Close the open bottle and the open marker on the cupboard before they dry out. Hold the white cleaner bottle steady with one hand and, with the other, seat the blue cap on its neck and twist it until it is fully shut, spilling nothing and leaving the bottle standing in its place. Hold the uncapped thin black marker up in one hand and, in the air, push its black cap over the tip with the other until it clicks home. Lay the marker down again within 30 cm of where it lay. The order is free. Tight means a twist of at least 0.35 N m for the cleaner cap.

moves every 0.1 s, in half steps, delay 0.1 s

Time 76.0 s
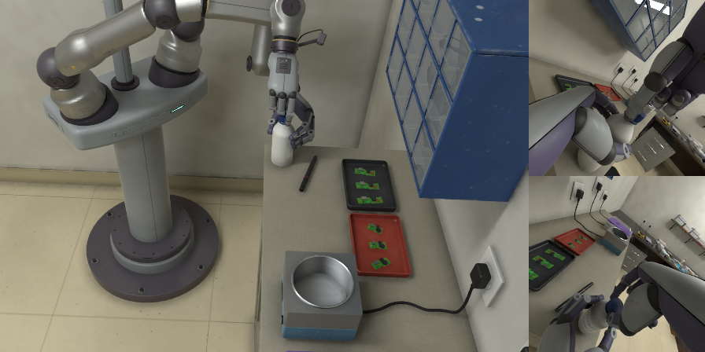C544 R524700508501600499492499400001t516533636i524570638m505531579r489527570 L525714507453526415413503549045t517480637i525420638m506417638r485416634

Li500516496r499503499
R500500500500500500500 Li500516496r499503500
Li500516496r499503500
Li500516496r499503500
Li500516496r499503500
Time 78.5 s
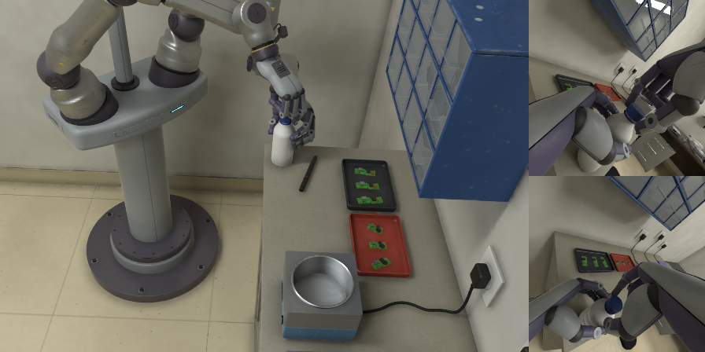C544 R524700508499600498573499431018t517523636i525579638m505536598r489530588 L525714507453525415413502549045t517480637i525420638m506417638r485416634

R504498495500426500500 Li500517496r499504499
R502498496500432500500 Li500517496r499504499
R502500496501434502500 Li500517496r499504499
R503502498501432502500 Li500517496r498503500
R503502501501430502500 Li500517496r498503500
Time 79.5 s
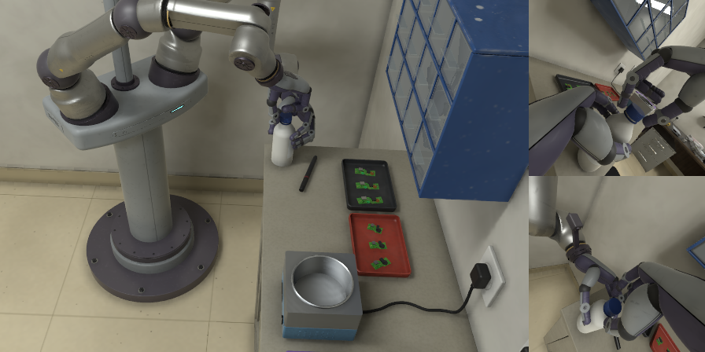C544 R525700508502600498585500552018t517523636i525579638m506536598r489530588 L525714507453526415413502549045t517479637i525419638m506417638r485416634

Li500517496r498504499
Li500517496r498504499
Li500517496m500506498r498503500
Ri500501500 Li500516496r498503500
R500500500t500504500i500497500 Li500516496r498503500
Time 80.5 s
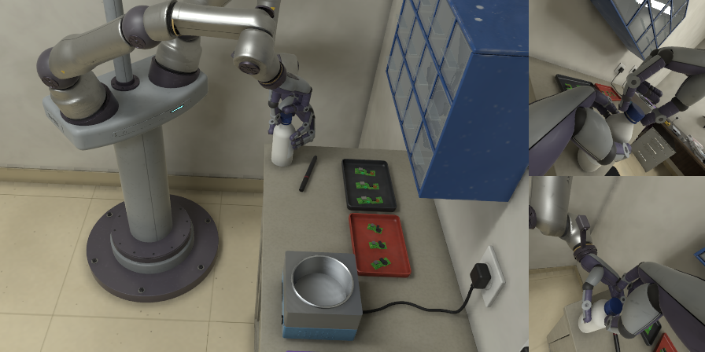C544 R525700508501600499582500557011t517528636i525575638m505536598r489530588 L525714507453525415413502549045t517479637i525419638m506416637r485416634

Rt500503500i500497500 Li500517496r498503500
Rt500503500i500497500 Li500517496r498503500
Li500516496r498503500
Rt499500500i500501500 Li500516496r498503500
Rt500510497i499490497m500499498r500500498 Li500516496r498503500
Rt502520494i499480493m500498495r500498495 Li500516497r498503500
Rt503526491i498475490 Li500517497r498504499
Rm500498495r500499495 Li500517497r498504499
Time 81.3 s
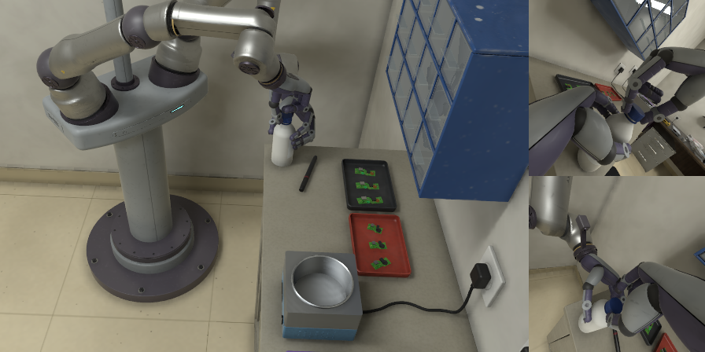C544 R525700508501600499582500557004t516532636i524571637m506535595r489529585 L525714507453525415413502549045t517479637i525419638m505416637r485416634

Rt503522493i499480492m500498495r500499495 Li500517496r498504499
Rt503518495i499483494m500498495r500499495 Li500517496r498503500
R502498499499506498500t503521494i498480493m500498495r500499495 Li500517496r498503500
R501498497499518498500t504524492i498477491m500499495r500499495 Li500516496r498503500
R499500498500532500500t503522493i498480492m500499495r500499495 Lt495473493i500517496r498504500
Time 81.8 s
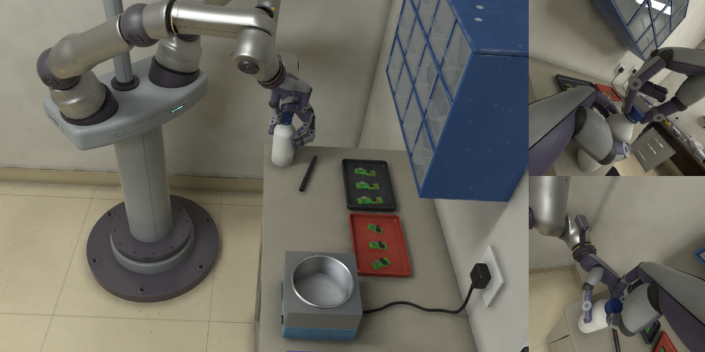C544 R525700508501600498584500554002t515532636i524570637m506532588r489528577 L525714507453525415413502549045t517479637i525419638m506416637r485416634

R500500500500542500500t503513497i499487496m500499495r500500495 Li500517496r498504500
R500498500499550498500m500499495r500500496 Li500517496r498504499
R499500498499552498500t507513497i499487496m500500496r500501497 Li500517496r498504499
R499500498499552498500t508517495i499484494m500500497 Li500517496r498504499
R499500498500552500500t509519494i499481493m500501497 Li500517496r498504500
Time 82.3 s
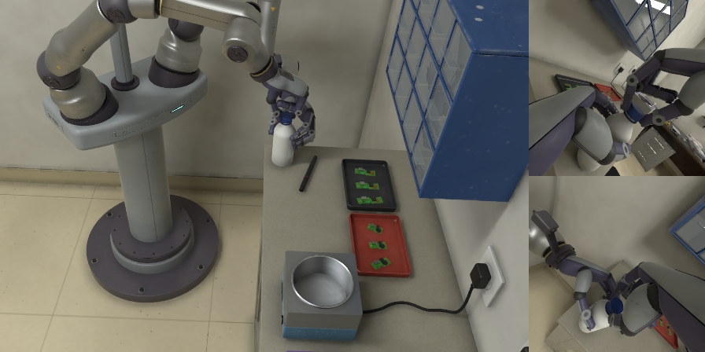C544 R525700508500600499599500514002t512533636i524570637m505531580r489527571 L525714507453525415413503549045t517479637i525419638m506416637r485416633

R499500498500544500500t509522493i498479492 Li500517496r498503500
R502500499500490500500t510523493i498478492 L500500500500500500500t496474493i500517496r498504500
Rt512522493 Li500517496r498504499
R501500497500490500500 Li500517496r498504499
Li500518496r498504499
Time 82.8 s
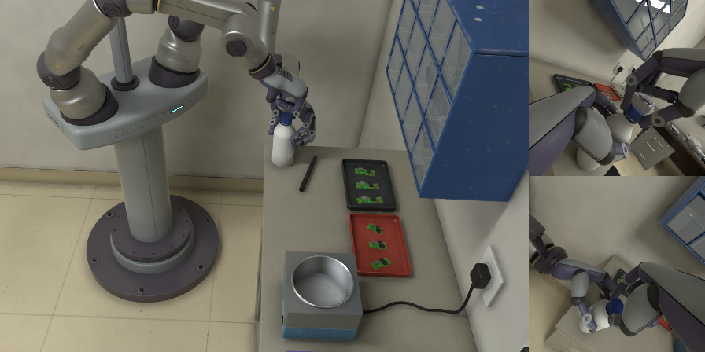C544 R524700508500600499600500504001t513533636i524569637m506532578r489528570 L525714507452526416413502550045t516478637i525419638m506416637r485415634

Li500517496r498504500
R500502500500502500500t510525491i498477490 Li500517496r498504500
R500502500500506500500 Lt498475494i500517496r498504500
R500500500500510500500 Li500518496r498504499
R500500500500516500500 Lt499475494i500518496r498505499
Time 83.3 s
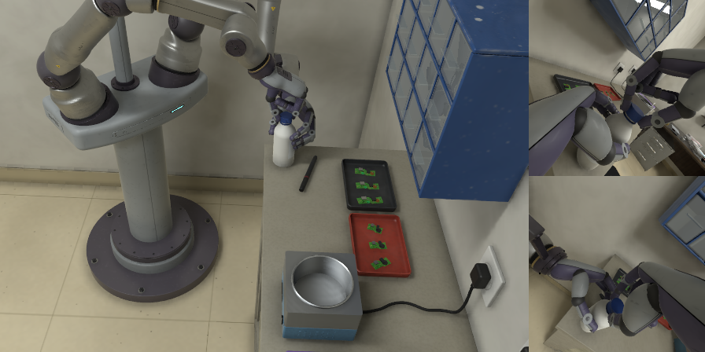C544 R524700508501600499600499502001t513533636i524569637m505532578r489528570 L525714507452525416413502550045t515478637i525419638m505415637r485414634

R500500500500520500500t512525491 Li500518496r498504499
R499500498500522500500 Li500518496r498504500
R499500498500520500500 Li500518496r498504500
R500500500500514500500 Li500518496r498504500
Rt515525491 Lt500475494i500518496r498504499
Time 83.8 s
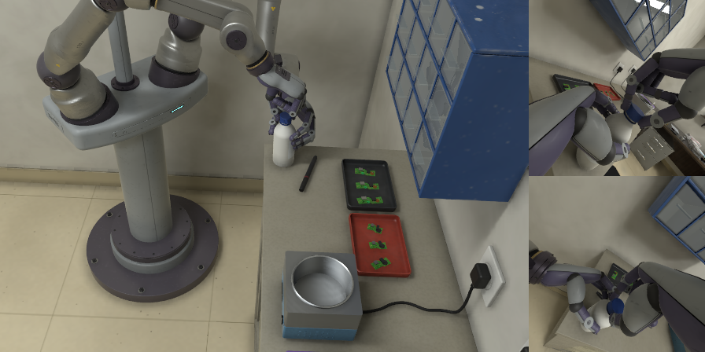C544 R524700508501600499599499485000t510534636i524569637m506532578r489528570 L525714507452525416414503550045t515478637i525419638m506415638r485414634

Li500518496r498505499
L501502502i500518496r498504499
Rt517525491i498477490 Li500518496r498504500
R501500497498506501500 Li500518496r498504500
R501500497498512501500 Li500518496r498504500
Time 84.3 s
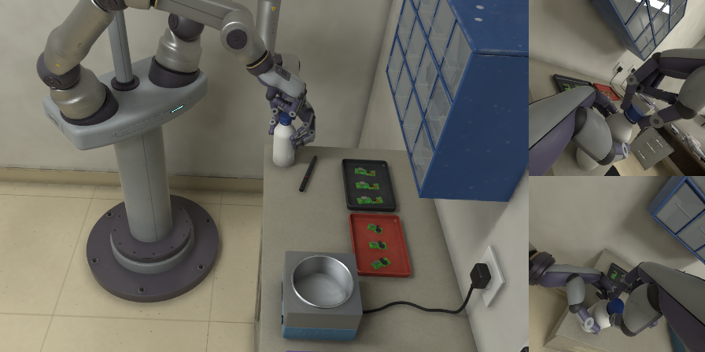C544 R524700508501600499599499484000t511534636i524569637m506532578r489528570 L525714507452526416414503550045t515478637i525419638m506415638r485414633

R500500500500518500500 Lt501475494i500518496r498504500
R500500500500520500500 Li500518496r498504499
R499500498500514500500t518525490 Li500518496r498504499
Li500518496r498504499
Li500518496r498504500
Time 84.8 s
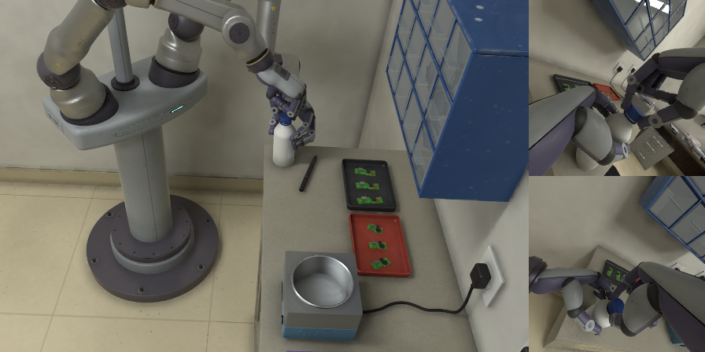C544 R524700508501600499596499473000t511534636i524569637m505532578r489528570 L525714507452526416414503550045t515478637i525419638m505415638r485414633

Li500518496r498504500
Lt502475494i500518496r498504500
R500500500501506502500 Li500518496r498504500
R500500500501508502500 Li500518496r498504500
R500500500500512500500 Li500518496r498504500
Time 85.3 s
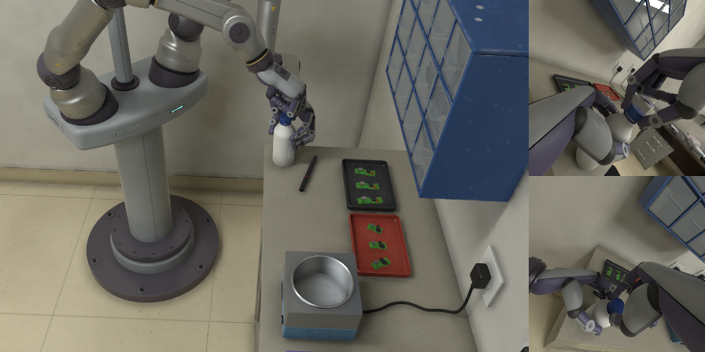C544 R524700508501600499596499471000t511534635i524569637m506532578r489528570 L525714507452526416414503551045t516478637i525419638m505415638r485414634

R499500498498514501500 Li500518496r498504499
R499500498498510501500t512523491i498477490 Li500518495r498504499
Rt499514496i498479491 Lt501474494i500518496r498504500
Rt491508498i499484493 Lt501472493i500516496m500504499r498503500
Li500515496r498503500
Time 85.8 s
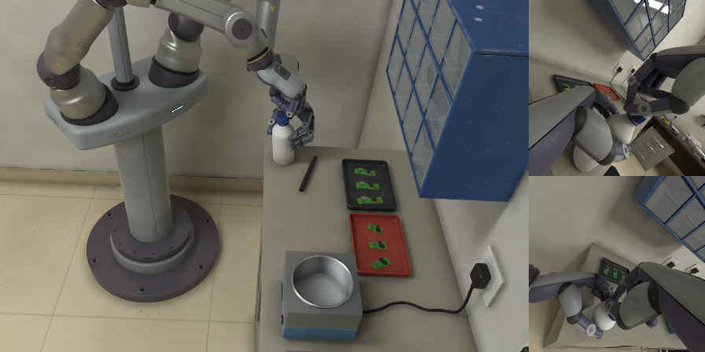C544 R525700508501600499593499464000t529550631i523560634m506532578r489528570 L525714507453526416413503550045t516480637i525421638m506417637r485415633

R500500500500500500500t492510496i499483492 Li500515496r498503500
Rt493511496 Lt502472493i500516496r498503500
Ri498482492 Li500516496r498503500
Li500516496r498504500
Rt496510496 Li500516496r498504500
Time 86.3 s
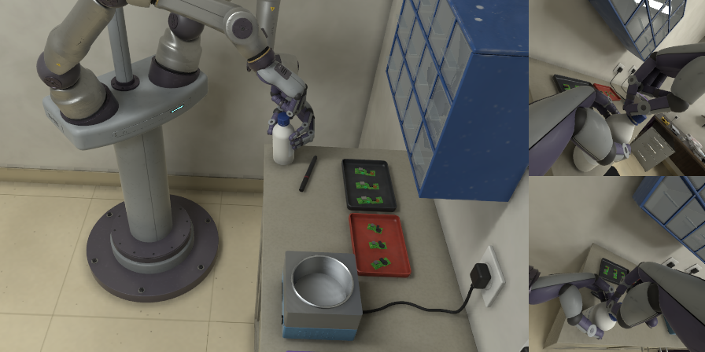C544 R525700508501600499593499464000t527550632i523560635m506532578r489528570 L525714507453526416413503550045t516480637i525420638m506417637r485415634

Rt494503499i499489495m500500504r500500504 Li500516496r498504499
Rt491486503i500507501m500502510r500501510 Li500516496r498504499
Rt490473505i502520503m500504517r500502515 Li500516496r498504499
Rt490472504i502522503m500504513r500503514 Li500516496r497503500
Rt490473503m500503509 Li500516496r497503500
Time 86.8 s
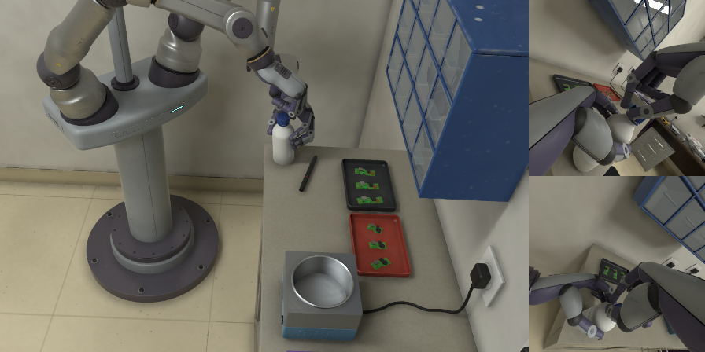C544 R525700508501600499593499464000t523537635i524571638m506534591r489529582 L525714507453526416413503549045t516480637i525420638m506417637r485415633

Ri501506500m500501505 Li500517496r497503500
Rt499496500 Li500517496r497504500
Rt501502501i500499500m500500502 Li500517496m500505499r497504499
Rt501504500 Li500517496r497504499
Rt501503500 Li500517496r497504499
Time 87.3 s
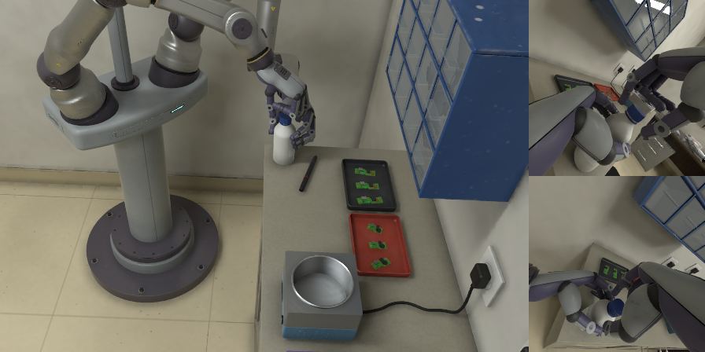C544 R525700508501600499593499464023t516519637i525581638m506536598r489531588 L525714507453525416413503549045t517479637i525420638m506417637r485415634

Li500517496r497503500
Li500517496r497503500
Li500517496r497503500
Li500517496r497504500
Li500517496r497504500
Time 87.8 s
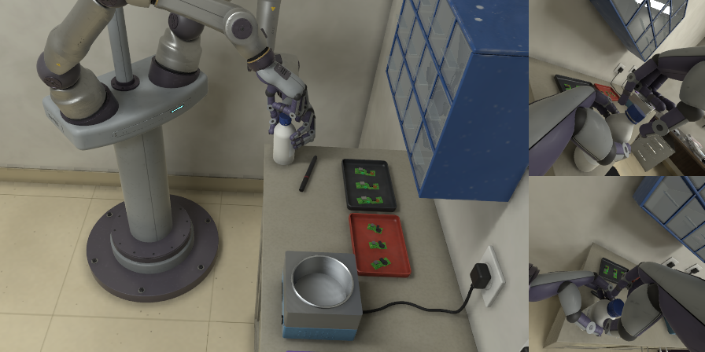C544 R525700508501600499593499464020t516521637i525581638m506536598r489531588 L525714507453525416413503549045t517479637i525419638m505417637r485415633

Li500517496r497504499
Li500517496r497504499
Li500517496r497504499
R500498500 Li500517496r497503500
R499482498 Li500517496r497503500
R496464498 Li500517496r497503500
R488456493 Li500517496r497504500
R476458485 Li500517496r497504499
R452470469 Li500517496r497504499
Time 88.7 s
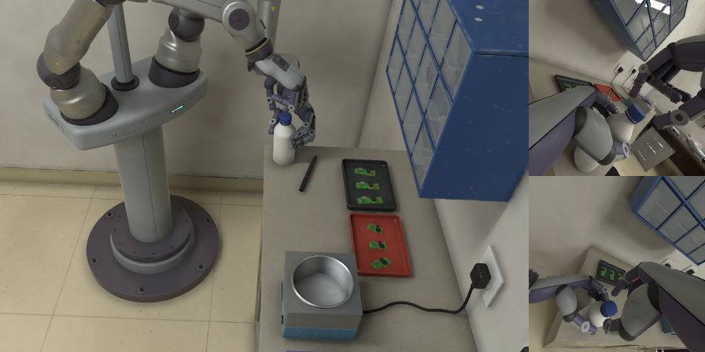C544 R523693507501600499593499464020t516521637i525581638m506536598r489531588 L525714507453525416413503549045t517479637i525419638m505417637r485415634

R430484457 Li500517496r497504499
R415490450 L499490498497500502500i500517496r497503500
R414492451 L500476500492500505500i500517496r497503500
R415492450 L500468496488500508500t503473493i500517496r497504500
R415490450 L501470490489498505500i500517496r497504499
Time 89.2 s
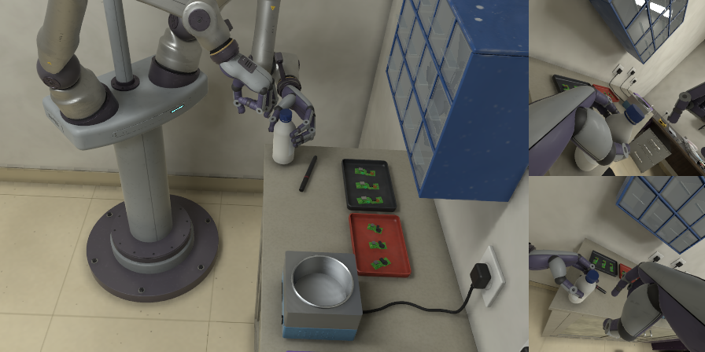C544 R502689495501600499593499464020t516521637i525581638m506536598r489531588 L525711507452521415413502549045t515479637i525420638m505416637r485414634

R418492450 L501478471492496503500i500517496r497504499
R418492450 L499488451497494502500i500517496r497504499
R422492453 L495496429498492501500i500517496r497504500
R428492458 L495498415500492500500i500517496r497504500
R445494466 L496500408500490500500i500517496r497504500
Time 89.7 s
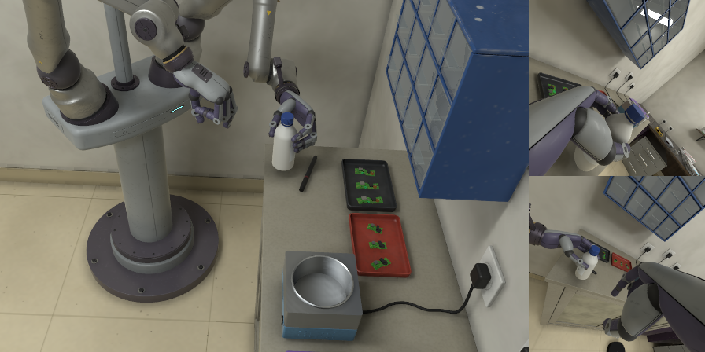C544 R480686482501600499593498464020t516521637i525581638m505536598r489531588 L525707494456515412411502545045t516479637i525420638m506416637r485414634

R463496479 L497500410500488500500i500517496r497504499
R480498487 L494500406502488499500t504474493i500517496r497504499
L496500408502490499500i500517496r497504499
L497500410500490500500i500517496r497504500
L496500408500488500500i500517496r497503500
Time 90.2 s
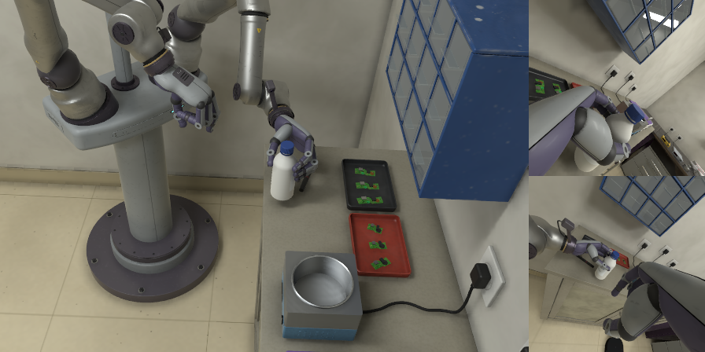C544 R473686478501600499594499465020t516521637i525581638m506536598r489531588 L524707469464516408407502537045t516479637i525419638m506416637r485415633

R500500500 L496498408500488500500t503474494i500517496r497503500
L497498410500490500500i500517496r497504499
L498500411501490497500i500517496r497504499
L496500417501490497500i500517496r497504499
L498506437500492500500i500517496r497503500
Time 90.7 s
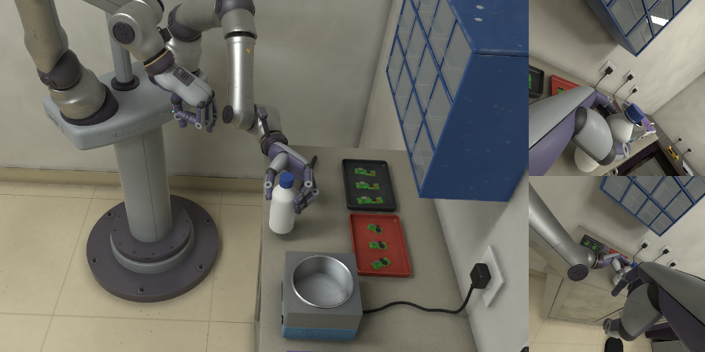C544 R473686478500600499593499464020t516521637i525581638m506536598r489531588 L523707444472516405404503528045t517479637i525419638m506416637r485415633

L497512459500494500500i500517496r497503500
L501522480i500517496r497503500
L500528493i500517496r497504500
L503518501i500517496r497504500
L500506500i500517496r497504500
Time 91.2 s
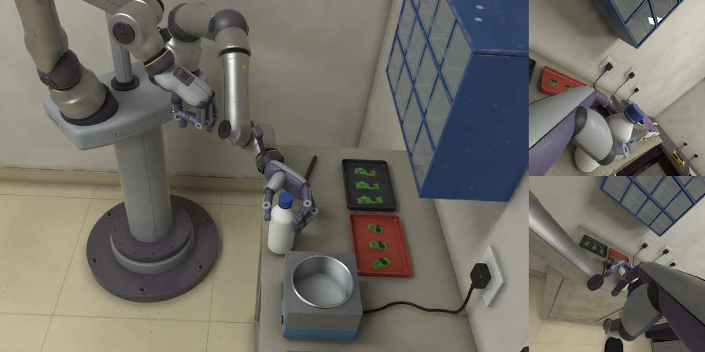C544 R473686478500600499593499465020t516521637i525581638m506536598r489531588 L523712436476516404403502525045t516479637i525419638m505416637r485415634

Li500517496r497504499
L500500500i500517496r497504499
Lt504473493i500517496r497504499
L501500502503500501500i500517496r497504500
L500502500507500500500i500517496r497503500
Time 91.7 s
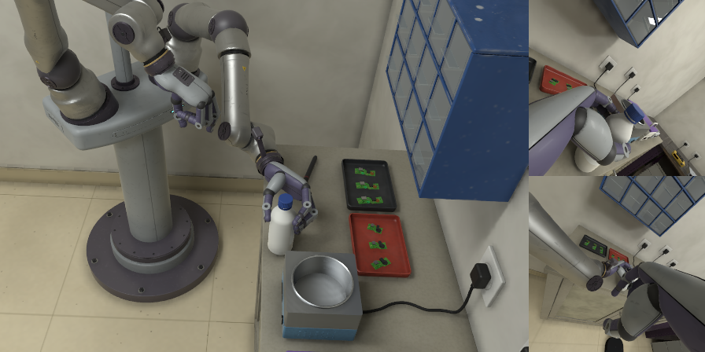C544 R473686478501600499593499465020t516521637i525581638m505536598r489531588 L523712436476516404403502525045t517479637i525419638m506416637r485415633

L500504500i500517496r497503500
L500506500i500517496r497504499
L501508502t503474494i500517496r497504499
L500508500i500517496r497504499
L500512500i500517496r497503500
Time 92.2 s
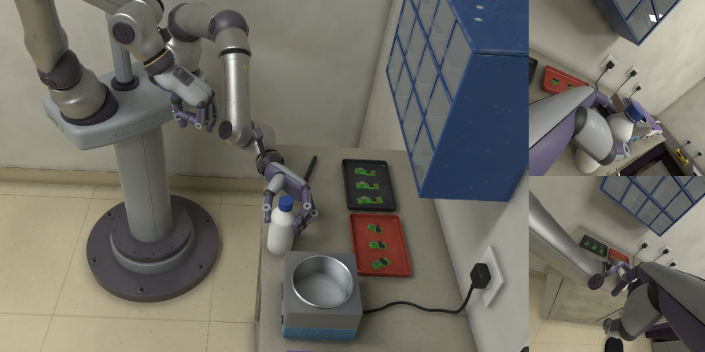C544 R473686478501600499593499465020t516521637i525581638m505536598r489531588 L523713436476518405403502525045t518479637i525419638m506417637r485415633

L500498500i500517496r497503500
Lt501473493i500517496r497503500
Li500517496r497504500
Lt501474494i500517496r497504499
Li500517496r497504499
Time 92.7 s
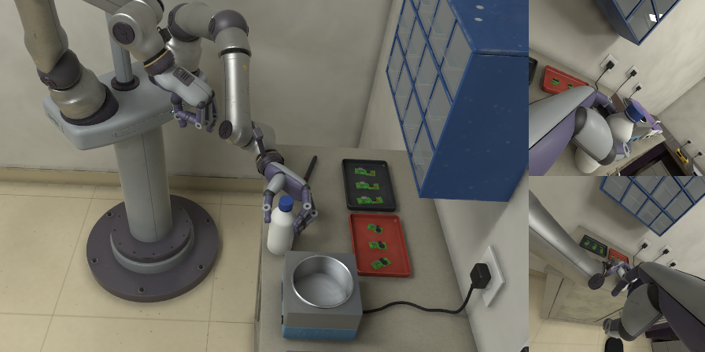C544 R473686478501600499593499465020t516521637i525581638m505536598r489531588 L523713436476518405403502525045t518479637i525419638m505417637r485416634

Li500517496r497504499
L500500500t501481496i500512497m500503499r499502500
Lt500494500i500503500m500501500r499501500
Lt500501500i500499500m500499500r500499500
Lt500501500i500499500m500498500r500499500
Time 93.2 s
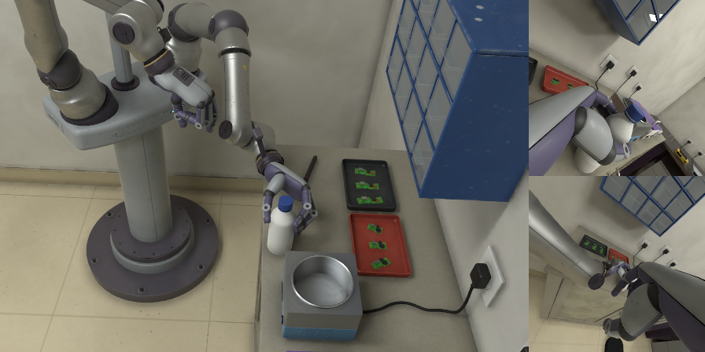C544 R473686478501600499593499465020t516521637i525581638m506536598r489531588 L523713436476518405403502525047t517480637i525419638m506416637r485415634

Lt500501500i500498500m500498500r500498500
Lt500501500i500498500m500497500r500497500
Lt500506500i501493500m500494500r499494500
Lt500512499i501489500m500489500r499489500
Lt500519499i501485500m500484500r499485500
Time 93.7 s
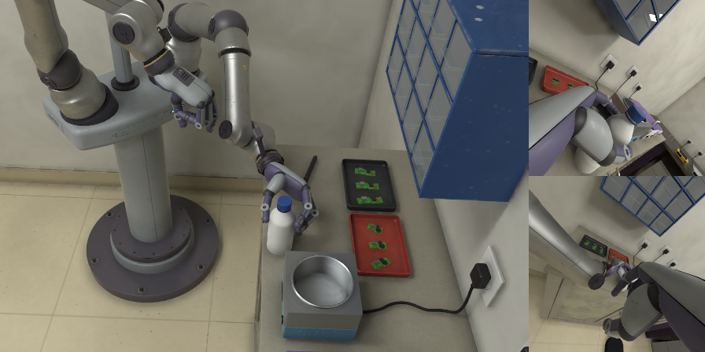C544 R473686478501600499593499465020t516521637i525581638m505536598r489531588 L523713436476518405403502525057t517485637i526413638m505411637r485410633

Lt500517499i502484500m500483500r498483500
Lt500510500m500489500r499490500
Lm500496500r500496500
hold
hold
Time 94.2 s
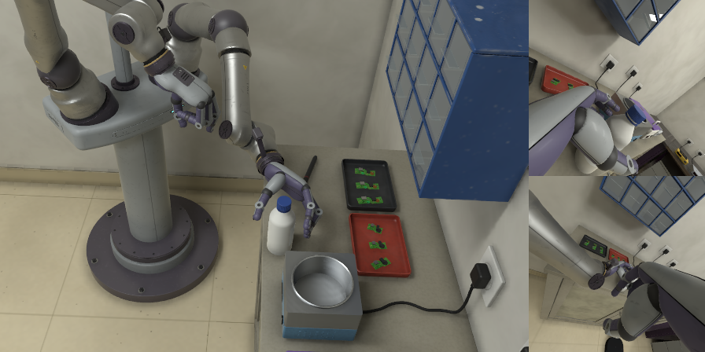C544 R473686478501600499593499465020t516521637i525581638m506536598r489531588 L523713436476518405403502525093t517503636i527395638m506393637r483393634

hold
hold
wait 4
L500500504
L505498518
L510496534
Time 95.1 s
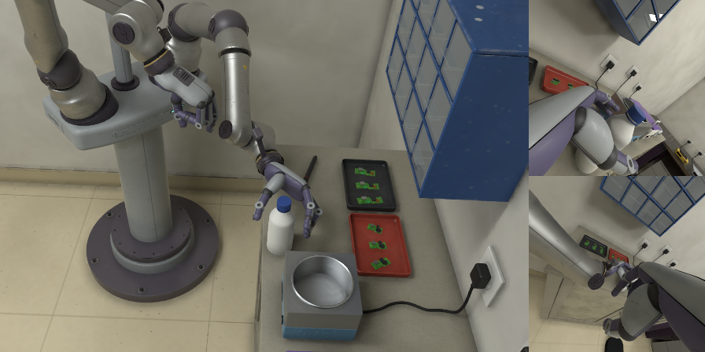C544 R473686478501600499593499465020t516521637i525581638m505536598r489531588 L523713436476518405403502525092t517503637i527395638m505394638r483393634

L513494546
L513492553
L513486558
L513480558
L517472560
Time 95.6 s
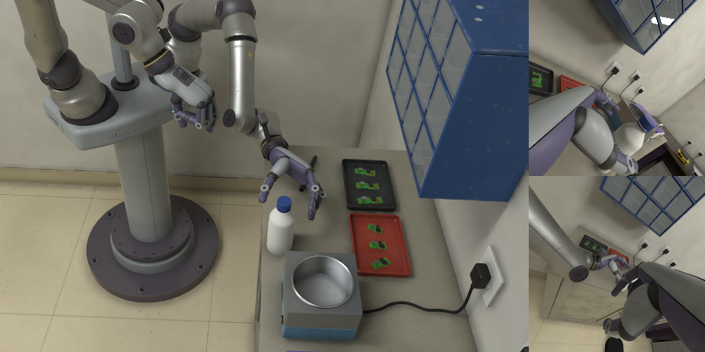C544 R473686478501600499593499465020t516521637i525581638m505536598r489531588 L526711449476518405403502525092t517503637i527395638m505394638r483393634

L515470557
L512476545
L508486531
L504494514
hold
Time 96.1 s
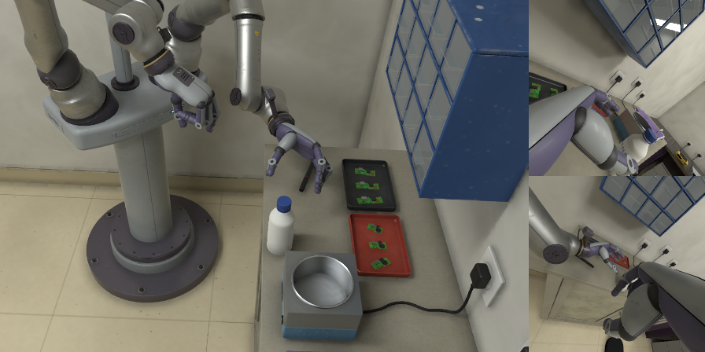C544 R473686478501600499593499465020t516521637i525581638m505536598r489531588 L530705462476518405403502525092t517503637i527395638m505394638r483393634

hold
hold
hold
hold
hold
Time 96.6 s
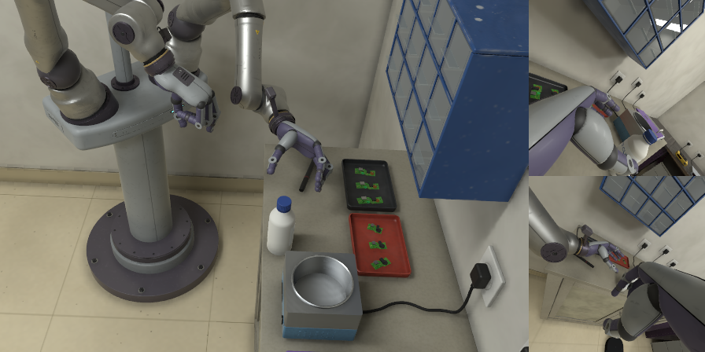C544 R473686478501600499593499465020t516521637i525581638m505536598r489531588 L530705462476518405403502525092t517503637i527395638m505394638r483393634

hold
hold
hold
hold
hold
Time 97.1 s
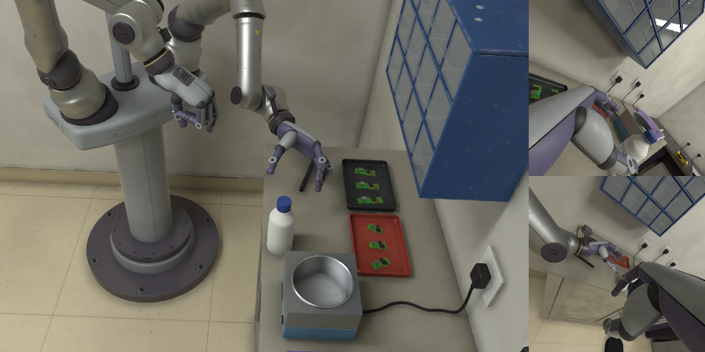C544 R473686478501600499593499465020t516521637i525581638m506536598r489531588 L530705462476518405403502525092t517503637i527395638m506394638r483393634

done
